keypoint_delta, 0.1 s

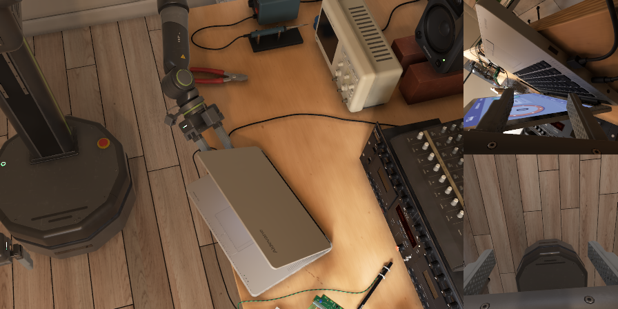R -457 964 293, 0 100 0, -97 0 -25, 110. L -12 1054 617, 53 48 -70, 56 41 71, 62. Camera 1124, 1 86 51, 100 -1 0

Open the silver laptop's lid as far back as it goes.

R500500500500500501500500500 L519513489500501500500501500
